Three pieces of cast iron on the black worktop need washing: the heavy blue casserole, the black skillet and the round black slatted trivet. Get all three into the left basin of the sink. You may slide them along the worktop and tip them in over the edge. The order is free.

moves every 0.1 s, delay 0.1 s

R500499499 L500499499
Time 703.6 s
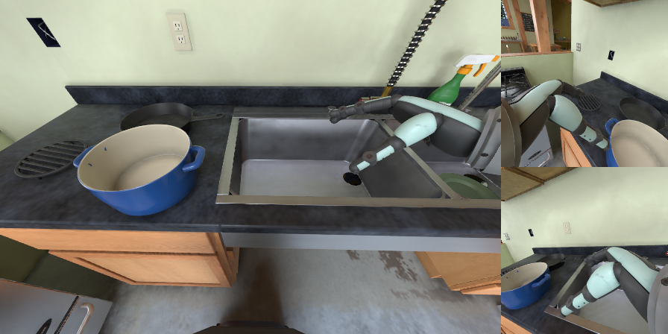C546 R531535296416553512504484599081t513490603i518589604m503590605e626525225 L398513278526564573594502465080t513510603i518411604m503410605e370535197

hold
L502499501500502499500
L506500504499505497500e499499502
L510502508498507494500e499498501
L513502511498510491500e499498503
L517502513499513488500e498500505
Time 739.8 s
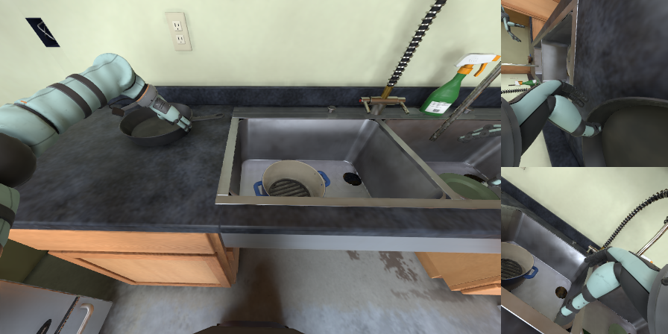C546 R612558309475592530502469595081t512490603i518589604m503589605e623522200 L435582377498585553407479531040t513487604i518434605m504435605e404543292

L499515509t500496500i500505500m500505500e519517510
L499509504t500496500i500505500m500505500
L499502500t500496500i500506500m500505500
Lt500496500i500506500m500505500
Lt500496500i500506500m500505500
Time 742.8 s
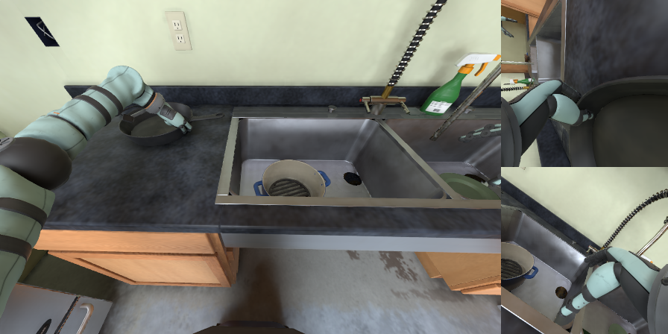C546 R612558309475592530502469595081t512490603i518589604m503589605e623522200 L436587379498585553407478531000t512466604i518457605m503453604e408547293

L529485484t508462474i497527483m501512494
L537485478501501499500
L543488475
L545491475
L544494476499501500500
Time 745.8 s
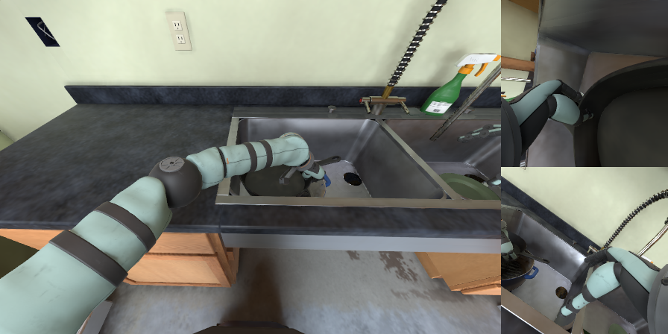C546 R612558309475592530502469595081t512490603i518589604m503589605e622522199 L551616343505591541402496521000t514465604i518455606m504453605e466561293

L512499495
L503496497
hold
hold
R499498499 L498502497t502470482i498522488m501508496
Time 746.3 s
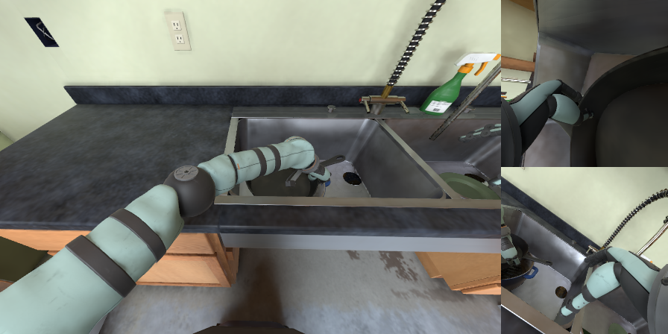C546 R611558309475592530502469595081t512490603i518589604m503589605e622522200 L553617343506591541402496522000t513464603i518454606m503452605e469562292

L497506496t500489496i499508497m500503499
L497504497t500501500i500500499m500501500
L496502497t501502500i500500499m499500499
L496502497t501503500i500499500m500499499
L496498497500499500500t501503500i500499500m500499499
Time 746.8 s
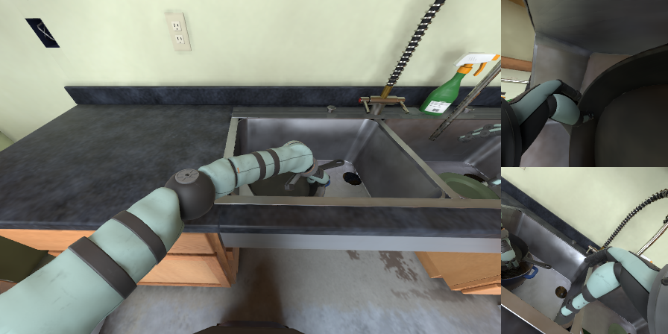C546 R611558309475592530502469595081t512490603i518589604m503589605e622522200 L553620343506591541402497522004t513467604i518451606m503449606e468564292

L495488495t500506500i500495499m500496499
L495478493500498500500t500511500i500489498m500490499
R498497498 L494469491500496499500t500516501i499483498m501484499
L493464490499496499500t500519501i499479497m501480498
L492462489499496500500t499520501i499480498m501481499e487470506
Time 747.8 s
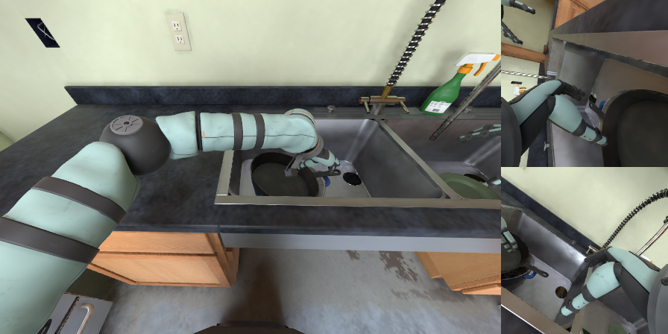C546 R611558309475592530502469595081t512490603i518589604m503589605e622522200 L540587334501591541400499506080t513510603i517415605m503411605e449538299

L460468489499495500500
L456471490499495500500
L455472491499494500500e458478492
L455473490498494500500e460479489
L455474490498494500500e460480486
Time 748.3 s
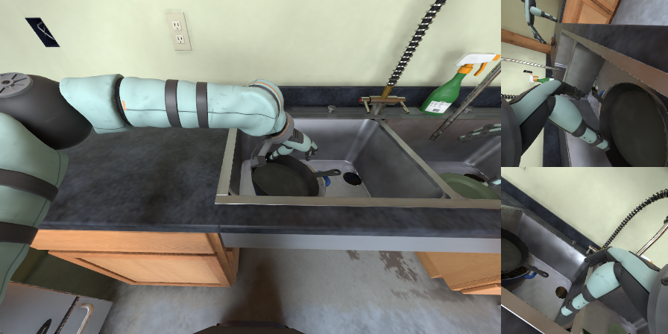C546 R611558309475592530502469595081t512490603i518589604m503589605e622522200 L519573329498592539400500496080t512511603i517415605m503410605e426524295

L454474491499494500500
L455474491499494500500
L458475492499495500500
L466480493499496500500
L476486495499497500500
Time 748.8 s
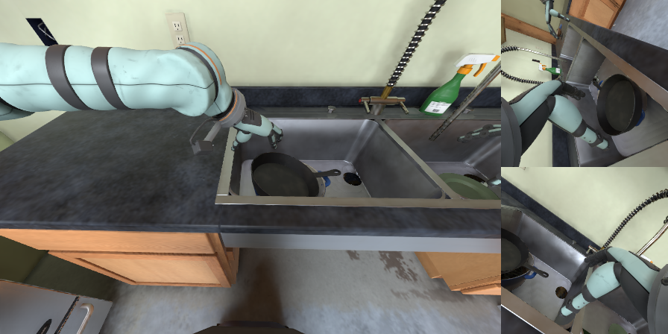C546 R612558309475592530502469595081t512490603i518589604m503589605e623522201 L496561325495592538401501486080t512511603i517415605m503410605e406517285

L488492497
L496497499
hold
hold
hold
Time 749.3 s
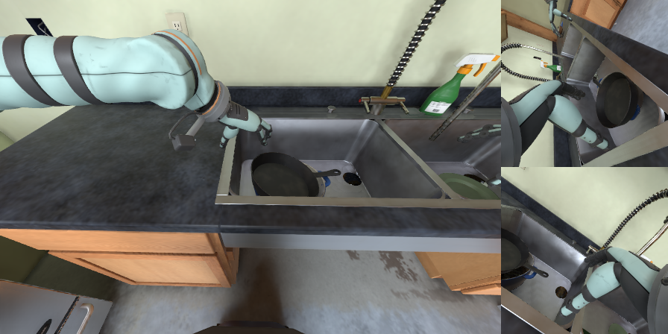C546 R612558309475592530502469595081t512490603i518589604m503589605e622522201 L493559324495593537401500485080t512511603i517414605m503410605e403516284

hold
L498498499
hold
hold
L499499499
hold
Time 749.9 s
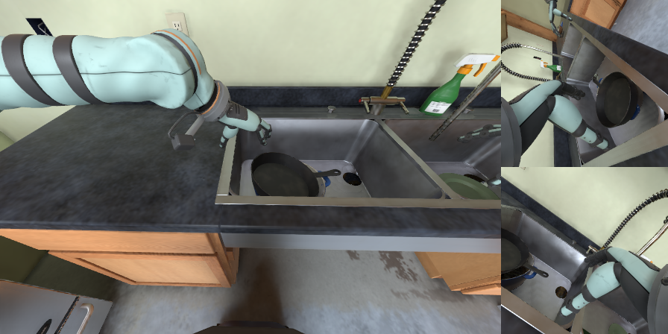C546 R612558309475592530502469595081t512490603i518589604m503589605e622522201 L493559325495593537401500485080t512511603i517414605m503410605e403516284

hold
hold
hold
hold
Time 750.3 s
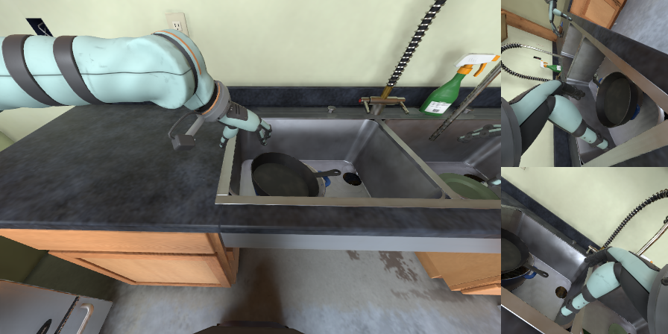C546 R612558309475592530502469595081t512490603i518589604m503589605e622522201 L493559325495593537401500485080t512511603i517414605m503410605e403516284

hold
hold
hold
hold
hold
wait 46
done
